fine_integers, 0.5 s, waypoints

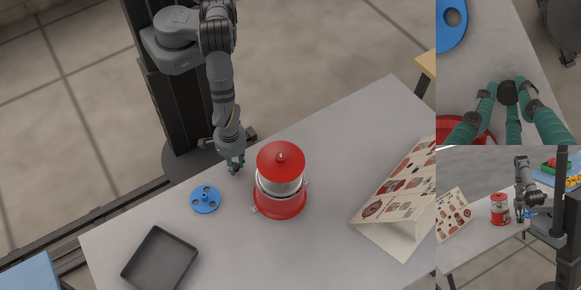R 460 -27 32, 0 1 -100, -97 -26 0, 31. Base. Camera 1151 -307 1305, -52 18 -83, 47 87 -11
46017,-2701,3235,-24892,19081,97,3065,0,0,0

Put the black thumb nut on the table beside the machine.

46018,-2806,1762,-24895,19078,98,1891,-2,1,1
